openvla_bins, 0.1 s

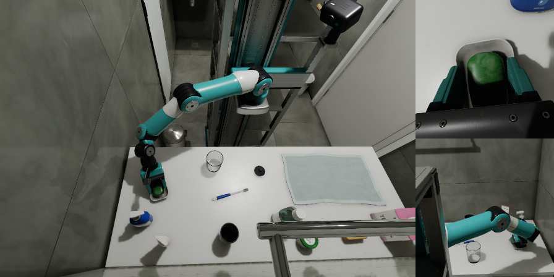R -235 226 870, 19 92 34, -94 27 -21, 58. Camera 915, 4 -51 -86

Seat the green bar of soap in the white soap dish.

128 126 126 128 128 128 182
